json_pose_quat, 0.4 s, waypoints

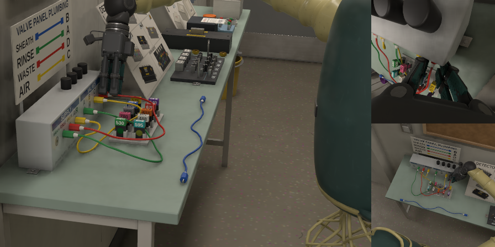R 731 -119 75, -1 45 -90, -1 -90 -45, 24. Camera 295 1387 628, 14 -91 -38, -99 -17 4
{"arm": {"position": [0.731, -0.119, 0.075], "rotation": [0.229, -0.973, 0.003, 0.004], "gripper": 0.024}}

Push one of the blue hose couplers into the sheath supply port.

{"arm": {"position": [0.730, -0.120, 0.079], "rotation": [0.229, -0.973, 0.005, 0.001]}}
